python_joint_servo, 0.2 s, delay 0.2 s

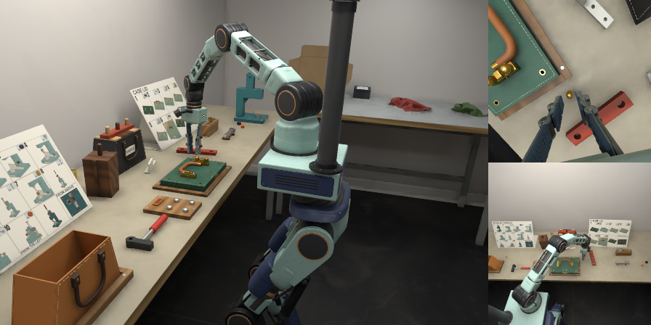R joints 32 59 -7 72 8 49 -116, 525 -361 53, 0 1 -100, 97 -26 0, 29. Torso joints 366. Base. Camera -178 1207 638, 27 -90 -35, -95 -30 4
arm.servo_j([0.561, 1.035, -0.122, 1.255, 0.146, 0.862, -2.029])
arm.gripper.move(0.029)
torso.move(0.366)
base.move(0.000, 0.000, 0.000)

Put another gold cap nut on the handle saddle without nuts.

arm.servo_j([0.568, 1.082, -0.112, 1.241, 0.143, 0.828, -2.036])
